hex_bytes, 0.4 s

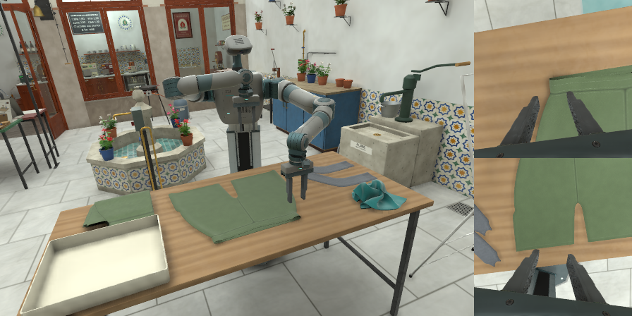R 25 413 1374, -1 100 0, -100 -1 -8, 54. L 213 636 1033, 0 100 0, -94 0 -34, 54. Base. Camera 728, -3 39 92, 100 7 0

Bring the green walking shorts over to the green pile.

777733C207EB8165E293381181684B80080080093F800800800
